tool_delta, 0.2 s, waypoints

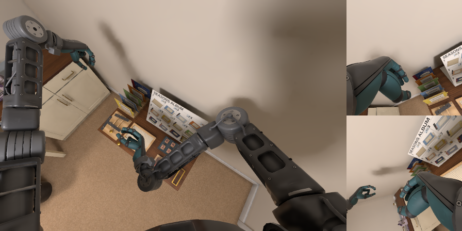R -216 549 133, -84 -23 49, 23 67 71, 22, tips 15 29 125, 24 65 125, 6 65 125, -10 40 66. L -399 492 446, -7 99 -12, -47 -14 -87, 22, tips 15 -28 125, 23 -65 125, 6 -65 125, -10 -40 66. Base. Head -8 69. Camera 1002, 0 93 36, 100 0 0

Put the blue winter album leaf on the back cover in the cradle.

R500500500500500500501t500500500i500500500m500500500r500500499 L500500500500500500501t500500500i500500500m500500500r500500499 B496504466
